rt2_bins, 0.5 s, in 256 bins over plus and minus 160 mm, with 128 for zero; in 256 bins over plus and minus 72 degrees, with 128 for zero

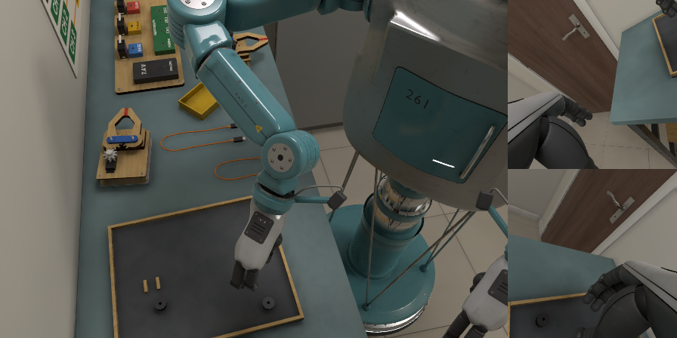R 513 -105 128, -1 0 -100, 100 7 -1, 33, tips 15 23 124, 24 71 126, 6 71 125. L 393 194 150, 0 0 -100, -100 0 0, 96, tips 15 12 123, 21 -106 124, 4 -106 125. Base. Camera 742 67 814, -46 -36 -81, -62 79 0

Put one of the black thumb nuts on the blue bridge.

0 131 144 69 129 128 125 167 128 128 128 128 128 128 128 128 128 128 128 128 128 128 128 0 128 128 128 128 128 128 128 128 128 128 128 128
